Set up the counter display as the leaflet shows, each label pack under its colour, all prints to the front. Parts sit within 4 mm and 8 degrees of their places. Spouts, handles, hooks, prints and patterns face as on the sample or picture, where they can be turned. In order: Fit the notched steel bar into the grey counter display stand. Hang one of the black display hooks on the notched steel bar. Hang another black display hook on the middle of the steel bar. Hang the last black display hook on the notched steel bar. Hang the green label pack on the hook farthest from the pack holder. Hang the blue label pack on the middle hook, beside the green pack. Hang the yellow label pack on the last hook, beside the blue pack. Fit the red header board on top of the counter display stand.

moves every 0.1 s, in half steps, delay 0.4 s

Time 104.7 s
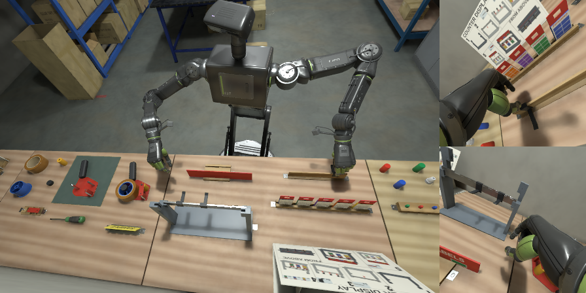C556 R412710368528591471489473404010t515529624i515564626m506543574r490540566l478539560e379701473 L602727360513599492511507599015t515474625i515432625m507456574r490460565l479461560e632649450

L502500501
hold
hold
hold
hold
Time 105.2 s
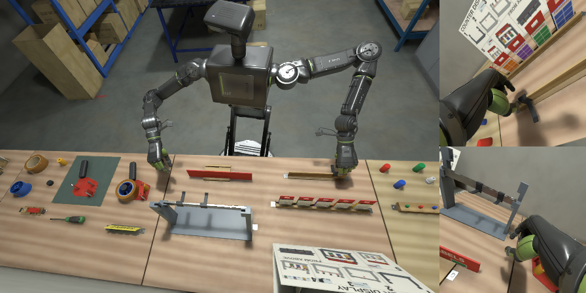C556 R412710368528591471489473404010t515529624i515564626m506543574r490540566l478539560e379701473 L606731362513599492511507599015t515474625i515432625m507456574r490460565l479461560e632649451

L497498500
L494498500
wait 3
L500512500
L502526501
L502532501
L500532500500500497500t500494500i500504500
L499524502
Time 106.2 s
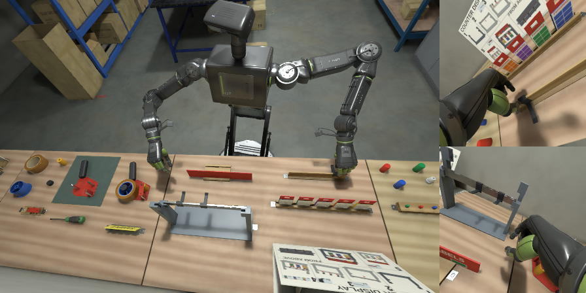C556 R412710368528591471489473404010t515529624i515564626m506543574r490540566l478539560e379701473 L605731362513599492511507599015t515474625i515432625m507456574r490460565l479461560e632649451

L499516502500500500500t500494500i500504500
Lt500495500i500505500
Lt500500499
Lt500499500
Lt500495499i500503499m500500499
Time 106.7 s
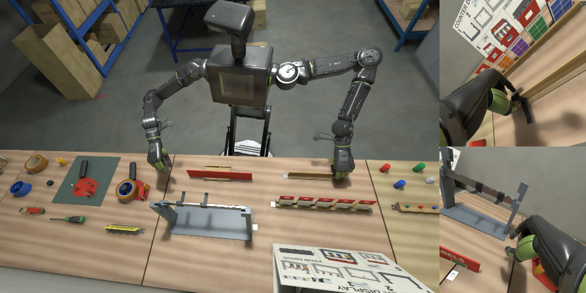C556 R412710368528591471489473404010t515529624i515564626m506543574r490540566l478539560e379701473 L606739362514599492511507599010t515470625i515435625m507456574r490460565l479461560e633653448

Lt501490498i501506498m500500497r500499498l501499498
Lt501488496i501508497r500500497
L500488500m500500497l501500497
L498478499t501488496i501508497m500500497r500500497l501500497
L497476500t501488497m500500497r500500497
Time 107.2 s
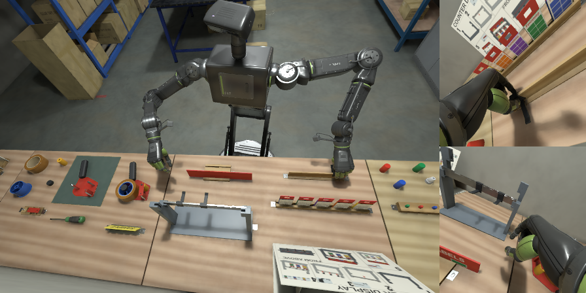C556 R412710368528591471489473404010t515529624i515564626m506543574r490540566l478539560e379701473 L606740362514599492511506599005t515468625i516440625m507456574r490460565l479461560e633653447

L497476500m500500497r500500497l500500498
L500480500m500500497r500500497l500500498
L500484500m500500497l500500498
hold
Lm500500497r500499498l500499498
